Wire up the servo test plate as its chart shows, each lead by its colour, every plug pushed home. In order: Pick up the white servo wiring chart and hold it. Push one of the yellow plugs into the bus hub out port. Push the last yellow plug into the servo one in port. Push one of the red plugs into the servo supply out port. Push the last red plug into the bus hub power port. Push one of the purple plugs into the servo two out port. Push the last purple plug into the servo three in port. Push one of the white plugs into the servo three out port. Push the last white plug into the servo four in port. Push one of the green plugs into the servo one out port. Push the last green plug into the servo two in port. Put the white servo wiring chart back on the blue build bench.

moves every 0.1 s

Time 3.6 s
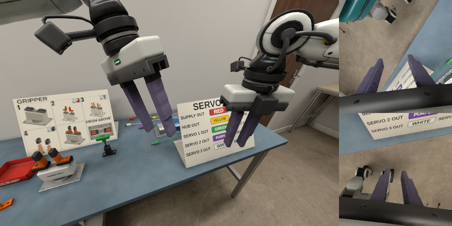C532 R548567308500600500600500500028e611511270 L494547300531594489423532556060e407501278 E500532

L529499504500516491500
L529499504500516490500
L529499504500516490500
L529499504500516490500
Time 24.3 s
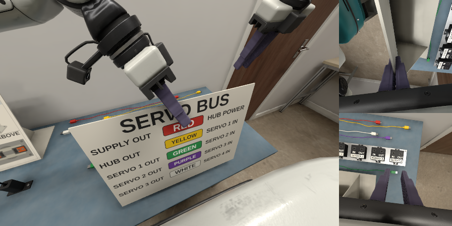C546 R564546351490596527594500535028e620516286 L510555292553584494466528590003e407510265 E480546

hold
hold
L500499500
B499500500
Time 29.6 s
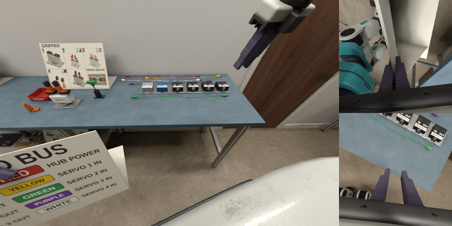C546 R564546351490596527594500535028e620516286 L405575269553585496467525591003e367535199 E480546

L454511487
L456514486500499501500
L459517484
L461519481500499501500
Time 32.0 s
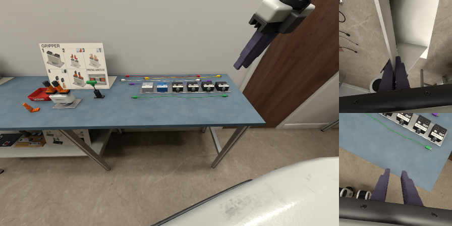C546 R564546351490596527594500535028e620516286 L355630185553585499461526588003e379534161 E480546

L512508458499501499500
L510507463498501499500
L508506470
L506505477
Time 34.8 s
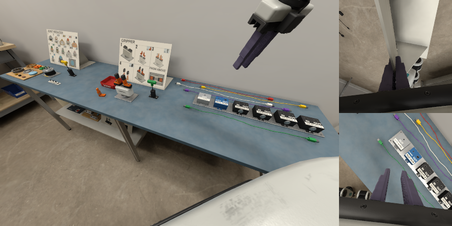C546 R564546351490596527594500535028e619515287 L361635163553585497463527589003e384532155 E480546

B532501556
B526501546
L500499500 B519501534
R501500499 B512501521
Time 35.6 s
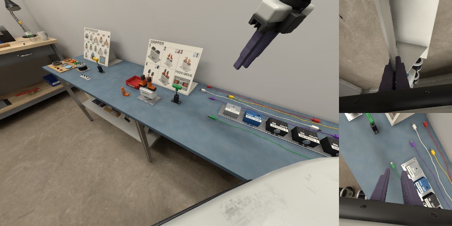C546 R564546351490596528594500535028e620516287 L361635164553585497463527589003e384532156 E480546

R501502502 L499499502 B521499463
L499499502 B526499453
B530499445
B534498438
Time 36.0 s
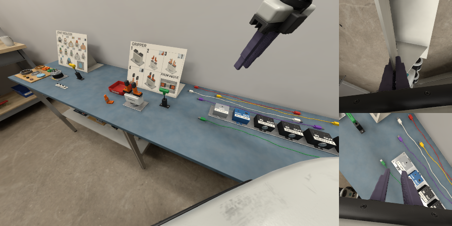C546 R565546350490596528594500535028e620516286 L361635164553585497463527589003e384532156 E480546

B537498432
L500499501 B539498427
R501500500 B541497424
B542497423
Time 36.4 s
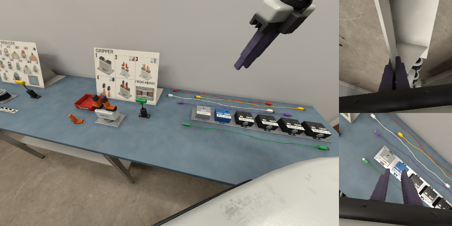C546 R565546350490596528594500535028e620516286 L361635164553585497463527589003e384532156 E480546

B541497424
B539497427
B537497431
B535498435
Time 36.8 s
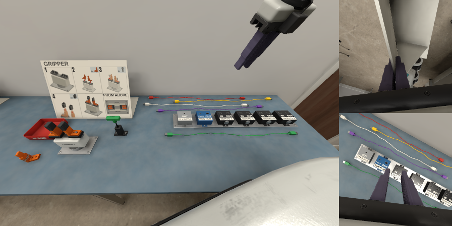C546 R565546350490596528594500535028e620516286 L361635164553585496463527589003e384532156 E480546

B531498442
B527499450
L501499498 B522499460
R500500500 B516500470
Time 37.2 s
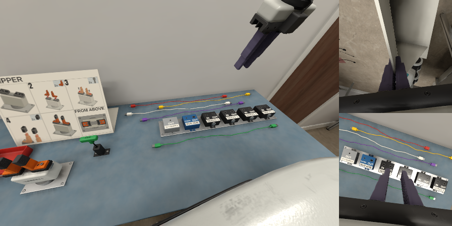C546 R565546350490596527594500535028e620516286 L361635164553585496463527589003e384532155 E480546

B510500480
B505500491
R499500500 L501499498
R499500500
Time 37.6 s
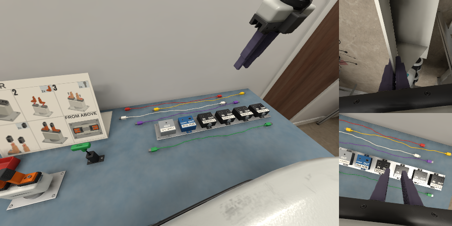C546 R564546351490596527594500535028e620516286 L361635163553585497463527589003e384532155 E480546

hold
hold
hold
R499503502499501501500 L500499500
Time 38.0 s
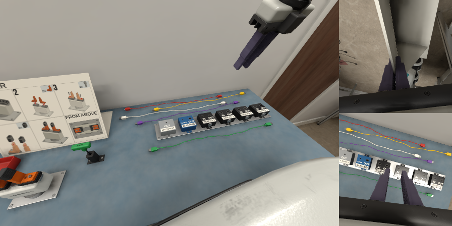C546 R564546351490596527594500535028e620516286 L361635163553585497463527589003e384532155 E480546

R497507503498503501500
R495512506496505502500
R493517509494507503500
R490523512492510505500
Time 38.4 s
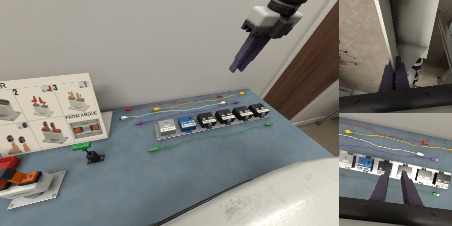C546 R562551353489597522596505527028e618515289 L361635163553585497463527589003e384532155 E480546

R486528513490512506500
R484529514490513506500
R483529513490513506500
R482528512490513507500e486500515
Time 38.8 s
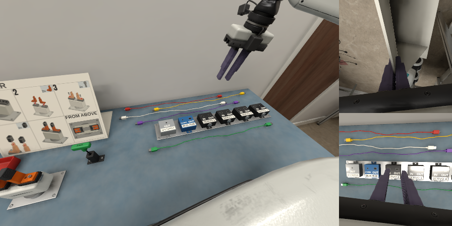C546 R556562358484598511598515509028e612515296 L361635163553585497463527589003e384532155 E480546

R481526512490514507500e484498515
R481524511490514507500
R480522510490513507500
R479519509489513507500
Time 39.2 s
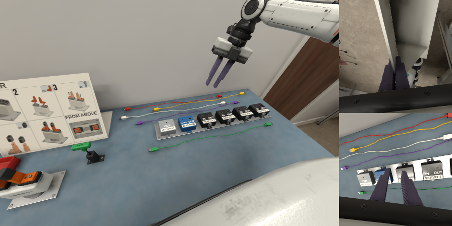C546 R546575364474596497595525483028e605516303 L361635163553585497463527589003e384532155 E480546

R478516508489513506500
R477514507490513506500
R476512507490514507500
R476509506490514507500
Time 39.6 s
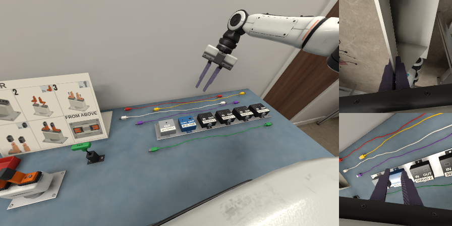C546 R537580367465593489588529462028e597519309 L361635163553585497463527589003e384532155 E480546

R476507506490513506500
R476504506489513506500
R475503505489514507500
R475502505490514507500
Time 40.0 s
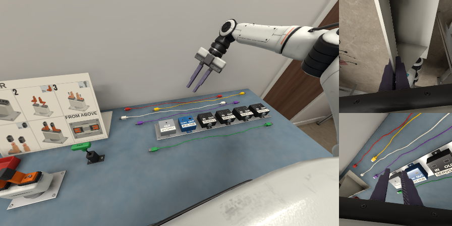C546 R525583370451585481572528437028e590523314 L361635163553585497463527589003e384532155 E480546

R476503505490513507500
R476506504489513507500
R475509504489514506500e493517505
R476511504490514506500e497522504
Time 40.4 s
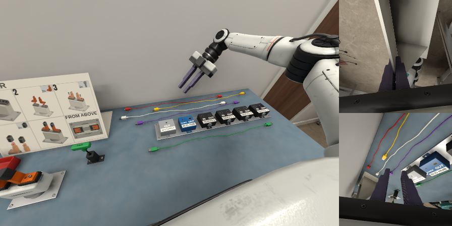C546 R514586371439577479555522419028e585529317 L361635163553585497463527589003e384532155 E480546

R477514504490513507500e498525502
R477519503489513507500e497527503
R477525503489513506500e496528500
R478530503490513506500e497530499
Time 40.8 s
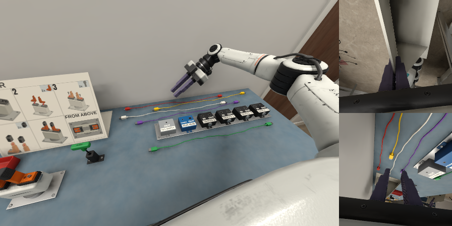C546 R505592373429568480538513408028e583540318 L361634163553585496463527589003e384531155 E480546

R480534503491512506500e496529498
R484534502492510505500e495529497
R488528502494508504500e495524497
R492520501496506503500
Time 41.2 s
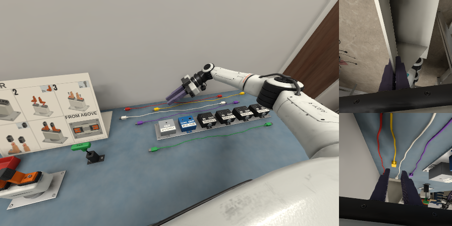C546 R496608374421559484520501402028e580553317 L361634163553585497463527589003e384532155 E480546

R495512501498504502500
R498505501
hold
hold
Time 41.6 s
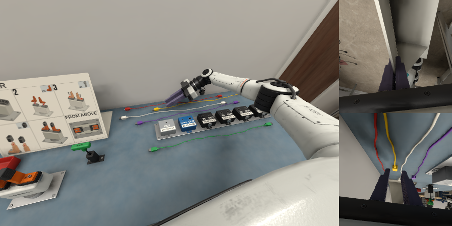C546 R495611374419557486517500401028e580555317 L361634163553585497463527589003e384532155 E480546

R496502499
R490504499
R482507498
R477509497500501500500
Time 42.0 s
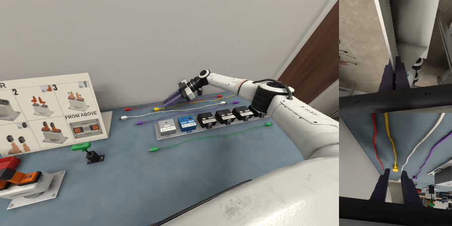C546 R491613374419557486517500401028e577556317 L361634163553585497463527589003e384532155 E480546

R477511496
R481511497
R485511498
R488509498
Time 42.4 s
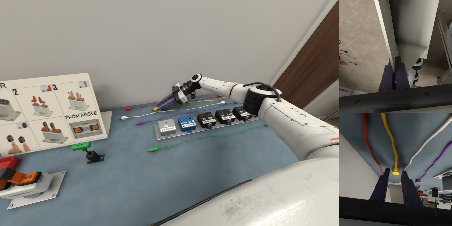C546 R481618372419557487516500401028e571559318 L361634163553585497463527589003e384532155 E480546

R492506499
R495506499
hold
R499505499500500499472
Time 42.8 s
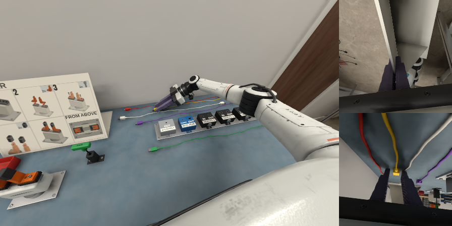C546 R479619372419557487516500401028e569560318 L361634163553585497463527589003e384532155 E480546

hold
R499505498
hold
hold
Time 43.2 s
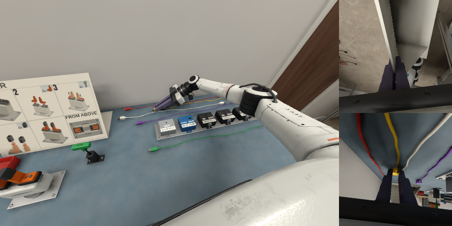C546 R479619372419557486516499401015e570560318 L361634163553585497463527589003e384532155 E480546

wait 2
R503503500
R506499500
R512493500
R517486500501499499500
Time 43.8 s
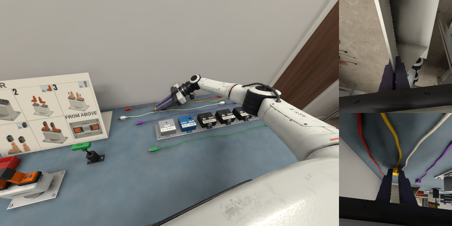C546 R481617371419558487516500401015e573559318 L361634163553585497463527589003e384532155 E480546

R519480497503497498500
R520478493505495497500e524479498
R519479487507493495500e525477497
R518480483509491493500
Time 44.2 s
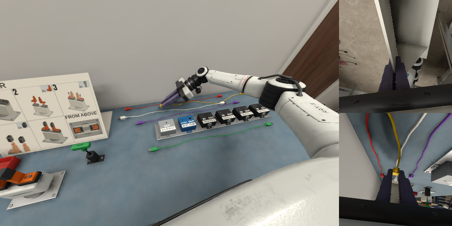C546 R490608368423562487522507403015e583551317 L361634163553585497463527589003e384532155 E480546

R516483481511489492500
R515484481512489492500
R515486481512489492500
R516486482511489492500
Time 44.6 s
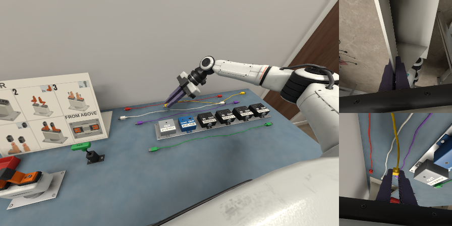C546 R496602361432572488537519409015e593543314 L361634163553585497463527589003e384532155 E480546

R516488484511488492500
R516490485512488492500
R516492486512489491500
R515494488512489491500
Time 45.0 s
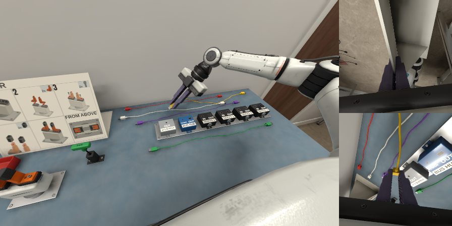C546 R504596353445583492557530423015e599537311 L361634163553585497463527589003e384532155 E480546

R515497489512489492500
R516498490512489492500
R516499492512489491500
R515500493512489491500e506490495
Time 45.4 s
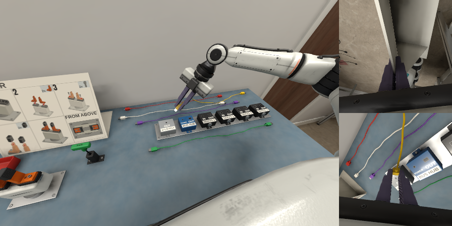C546 R511595349458591501573535441015e603534308 L361634163553585497463527589003e384532155 E480546

R514500494512489492500
R514500495512489492500
R514501495511489491500
R512500496512489491500
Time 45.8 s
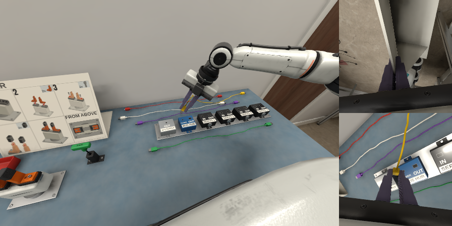C546 R517596346468594512586534461015e606531305 L361634163553585497463527589003e384532155 E480546

R511501498512489492500
R512504498512489492500
R511507498512489492500
R509508498512489491500
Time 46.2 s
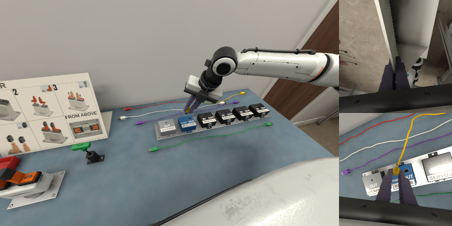C546 R521597345476594524594529480015e608531303 L361634163553585497463527589003e384532155 E480546

R508509499512489491500
R507509499512489492500
R506505499512490492500
R505500499512490492500
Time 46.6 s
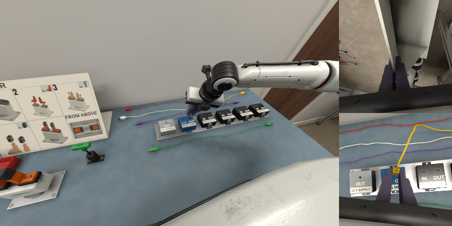C546 R525600345484590540599517503015e609532303 L361634163553585497463527589003e384532155 E480546

R504495499512489492500
R503493499511490493500
R502496499509492494500
R502502500507494495500
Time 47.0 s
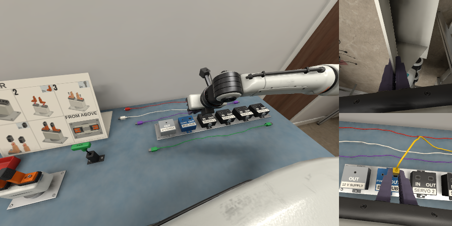C546 R526598344486584552598504520015e610532302 L361634163553585497463527589003e384532155 E480546

R501508500504497497500
R500510499502498499500e499501501
R500510499
R500507500
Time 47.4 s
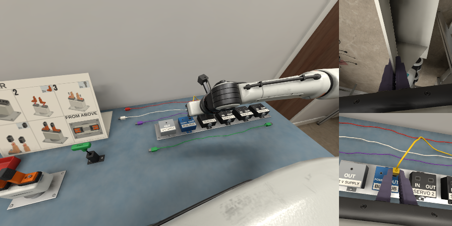C546 R526602344486582555597500524015e610533302 L361635163553585497463527589003e384532155 E480546

R500504500
hold
hold
hold
R500502500
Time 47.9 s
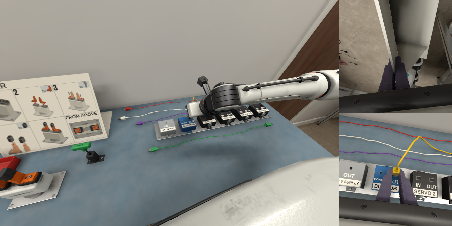C546 R526603344486582555597500524015e609534303 L361635163553585497463527589003e384532155 E480546

R500504500
R500505500
R500505500
R500506500
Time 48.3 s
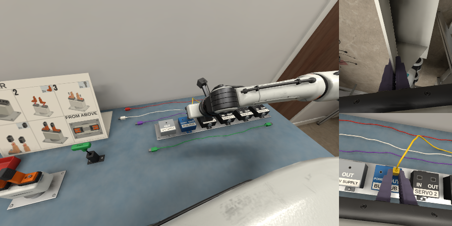C546 R526605344486582555597500524015e609534303 L361635163553585497463527589003e384532155 E480546

R500506500
R501505500
R500506500500500500500
R500508500
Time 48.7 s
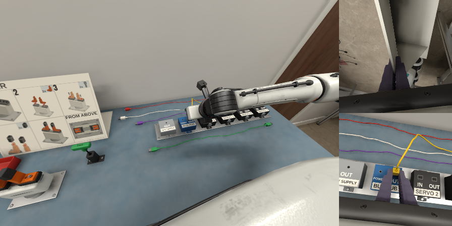C546 R526607344486582556597500524015e609535303 L361635163553585497463527589003e384532155 E480546

R500508500
R500508500
R500510500
R500512500
